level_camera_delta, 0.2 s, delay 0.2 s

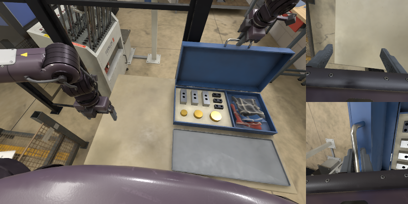R 403 330 565, 5 90 44, -11 44 -89, 14. L -217 482 250, 0 100 0, 100 0 -5, 100. Base. Head 7 56. Camera 648, 0 83 56, 100 0 0

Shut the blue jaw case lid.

R494495455503500500499 L500500499500500500500 B500500500
